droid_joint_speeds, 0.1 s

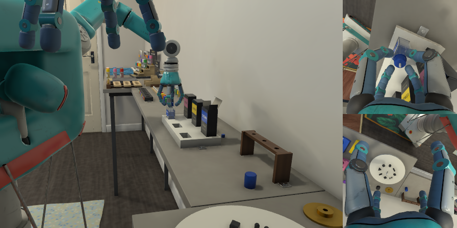R joints 104 56 -55 121 123 -102 5, 294 -140 324, 0 0 -100, 0 100 0, 126, tips 0 -73 123, 72 0 123, 0 72 123, -72 0 123. L joints 35 120 -68 102 -64 57 78, 264 634 89, 0 -2 -100, 2 100 -2, 34, tips 0 24 123, 24 0 123, 0 -24 123, -23 0 123. Torso joints 468. Base. Camera 424 -423 321, -14 96 -25, 99 15 1

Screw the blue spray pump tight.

[0.00, 0.00, 0.00, 0.00, 0.00, 0.00, 0.00, 0.00, 0.000, 0.000, 0.000, 0.000, 0.000, 0.000, 0.000, 0.000, 0.000, 0.000, 0.000, 0.000, -0.18, 0.02, 0.18, 0.07, -0.12, -0.04, 2.04, 0.73, 0.000, 0.000, 0.000, 0.000, 0.000, 0.000, 0.000, 0.000, 0.000, 0.000, 0.000, 0.000, 0.000, 0.000, 0.000, 0.00]
